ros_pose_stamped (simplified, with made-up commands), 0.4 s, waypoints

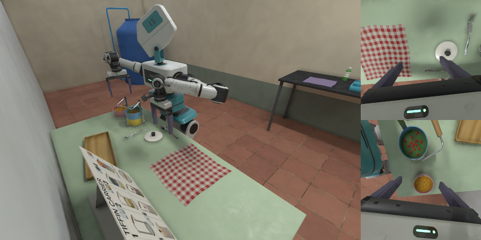R 314 -183 202, 0 1 -100, 96 -30 0, 128. L 330 340 152, 0 0 -100, 0 -100 0, 128. Base. Camera 791 1009 666, -57 -64 -51, -74 67 -2
right_pose: {position: {x: 0.3135, y: -0.1835, z: 0.2024}, orientation: {x: -0.805, y: -0.594, z: -0.003, w: 0.005}}
right_gripper: {position: 0.1280}
left_pose: {position: {x: 0.3297, y: 0.3398, z: 0.1523}, orientation: {x: 1.000, y: 0.001, z: -0.001, w: 0.000}}
left_gripper: {position: 0.1280}
base: {forward: 0.0000, left: 0.0000, turn_left: 0.000}

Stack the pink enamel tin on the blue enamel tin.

right_pose: {position: {x: 0.3171, y: -0.2552, z: 0.0803}, orientation: {x: -0.810, y: -0.587, z: 0.002, w: -0.001}}
left_pose: {position: {x: 0.3299, y: 0.3398, z: 0.1526}, orientation: {x: 1.000, y: 0.001, z: -0.001, w: -0.001}}
base: {forward: 0.0000, left: 0.0001, turn_left: 0.000}
